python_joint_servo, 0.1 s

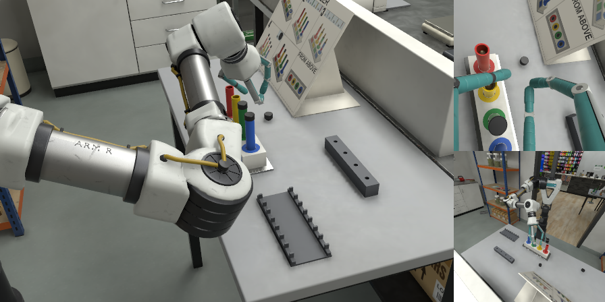R joints 60 35 -64 109 44 -72 127, 706 -43 130, 56 30 -77, 48 -88 0, 22, tips 0 -38 199, 6 3 200, -6 3 200. Torso joints 426. Base. Camera 41 -855 679, 47 68 -56, 80 -60 -6
arm.servo_j([1.041, 0.610, -1.116, 1.895, 0.774, -1.260, 2.219])
arm.gripper.move(0.022)
arm.move_thumb(0.000, -0.038, 0.199)
arm.move_index(0.006, 0.003, 0.200)
arm.move_middle(-0.006, 0.003, 0.200)
torso.move(0.426)
base.move(0.000, 0.000, 0.000)

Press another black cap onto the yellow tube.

arm.servo_j([1.070, 0.562, -1.131, 1.678, 0.950, -1.066, 1.877])
arm.gripper.move(0.021)
arm.move_index(0.005, 0.004, 0.200)
arm.move_middle(-0.006, 0.003, 0.199)
